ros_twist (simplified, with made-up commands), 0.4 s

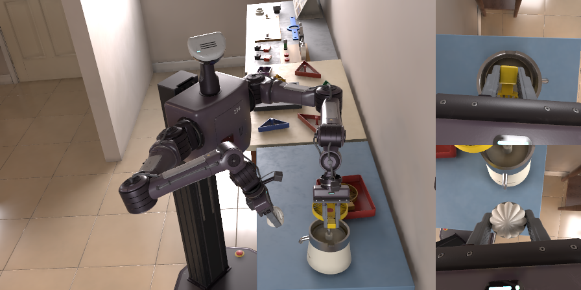R 440 -177 219, 29 30 -91, 72 -69 0, 53. L 582 -71 182, 22 -34 -91, -83 -55 0, 25. Base. Camera 1225 -1192 1348, -59 60 -54, 76 64 -11

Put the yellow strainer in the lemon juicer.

right_twist: {linear: {x: 0.000, y: -0.001, z: 0.000}, angular: {x: 0.00, y: 0.00, z: 0.00}}
right_gripper: {position: 0.043}
left_twist: {linear: {x: 0.076, y: -0.127, z: -0.023}, angular: {x: 0.00, y: -0.01, z: 0.09}}
left_gripper: {position: 0.000}
cmd_vel: {linear: {x: 0.000, y: 0.000}, angular: {z: 0.000}}
